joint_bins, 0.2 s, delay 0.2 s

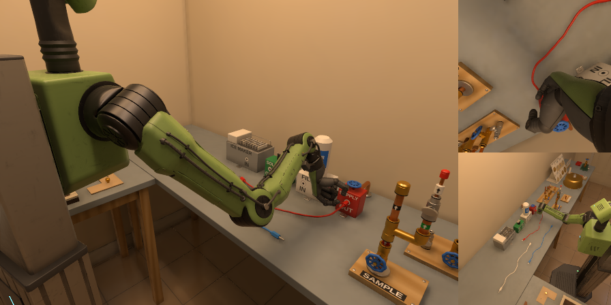R joints 27 34 83 -94 -100, 523 -540 101, 11 -94 -33, 18 34 -92, 15, tips 17 26 106, 17 68 108, 6 44 74, -10 41 66. Torso joints 662. Base. Camera -266 -587 567, 79 47 -40, 51 -86 0

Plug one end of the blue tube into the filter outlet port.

125 130 134 128 150 39 128 128 128 128 128 128 128 128 128 128 128 128 128 128 128 128
